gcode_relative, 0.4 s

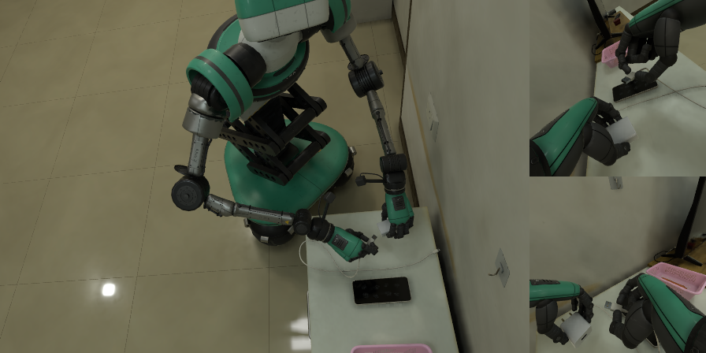R 597 -157 147, 27 63 -72, 96 -21 18, 4, tips 16 33 107, 18 59 108, 6 45 63, -10 43 56, -22 41 51. L 587 -63 94, -12 -11 -99, -85 52 5, 35, tips 16 -21 124, 22 -71 126, 4 -71 125, -13 -71 121, -28 -67 109. Camera 946 -612 1410, -50 27 -82, 69 70 -19

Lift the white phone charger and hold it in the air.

T1 G91 G1 X0.2 Y13.6 Z-3.6 A-0.1 B-1.8 C-0.1 S0.0
T2 G91 G1 X10.2 Y-7.0 Z44.9 A6.5 B-4.1 C11.8 S20.4
